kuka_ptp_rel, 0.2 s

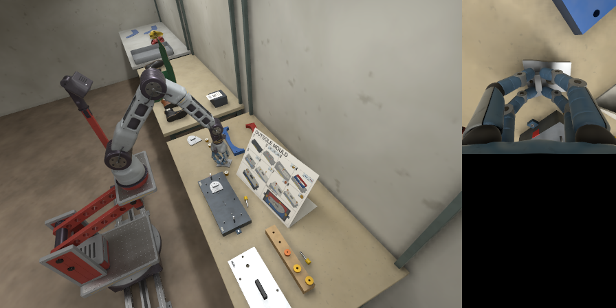R joints 9 36 113 -1 31 37, 795 -87 22, 0 -1 -100, 70 -72 1, 7, tips 18 -14 145, 18 9 145, -18 11 146, -18 -11 146. Torso joints 378. Base. Camera 529 -1063 1035, 23 68 -69, 90 -42 -11

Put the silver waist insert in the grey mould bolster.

GRIP(0.0)
SET_thumb({thumb_x 0.0, thumb_y 2.2, thumb_z -1.0})
SET_index({index_x 0.0, index_y -2.3, index_z -1.7})
SET_middle({middle_x 0.0, middle_y -2.9, middle_z -1.9})
SET_ring({ring_x 0.0, ring_y 2.7, ring_z -1.8})
